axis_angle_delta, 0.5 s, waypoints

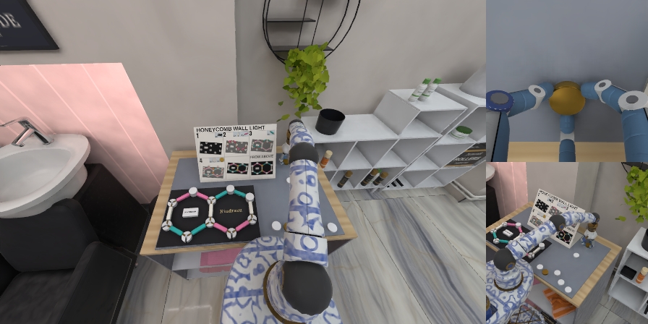R 679 -167 23, 1 0 -100, 49 87 0, 36, tips 0 -25 146, 22 13 146, -23 14 146. Base. Head -4 47. Camera 19 145 748, 68 -5 -73, -7 -100 0

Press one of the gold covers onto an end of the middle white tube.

position: -1.8 0.7 5.1; rotation: -0.38 0.05 -0.92 0.8; gripper: 2.0; thumb: 0.0 3.3 -1.9; index: -3.8 -2.2 -2.9; middle: 3.9 -2.3 -3.0
base: 0.0 0.0 0.0
head: -0.1 0.0
